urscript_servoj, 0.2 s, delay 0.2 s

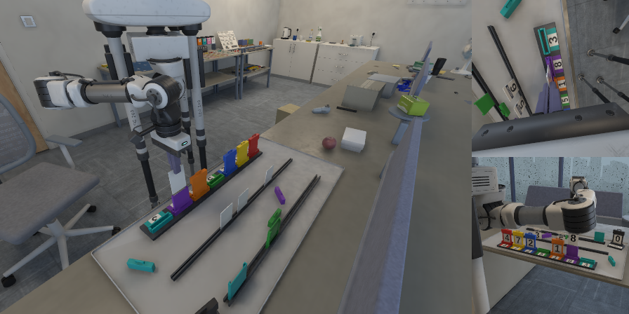R joints 75 97 -78 122 103 -96 -66, 628 -89 183, 0 1 -100, -91 -42 0, 1. Torso joints 578. Base. Camera 1147 -172 567, -73 39 -56, 46 89 2
servoj([1.3052, 1.6936, -1.3631, 2.1284, 1.7922, -1.6780, -1.1510])
rq_move(254)
set_torso([0.578])
set_base([0.000, 0.000, 0.0000])

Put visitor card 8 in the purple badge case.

servoj([1.3106, 1.6680, -1.4208, 2.1481, 1.7417, -1.6403, -1.1482])
rq_move(255)
